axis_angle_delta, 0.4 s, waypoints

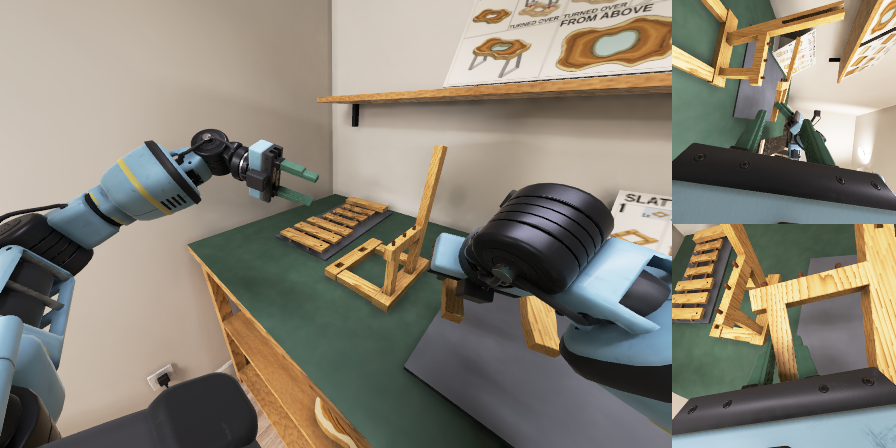R 560 123 187, 58 34 -74, 38 -92 -12, 26. L 486 403 299, 50 -81 -31, -4 -38 93, 49. Base. Head 43 26. Camera 202 63 435, 66 61 -44, 68 -73 0

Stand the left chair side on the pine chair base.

right position: -2.4 2.5 9.0; rotation: 0.37 -0.46 0.81 24.4; gripper: 0.0
left position: 2.1 -8.0 10.5; rotation: 0.79 0.05 -0.61 19.7
base: 0.0 0.0 0.0
head: -0.1 0.0
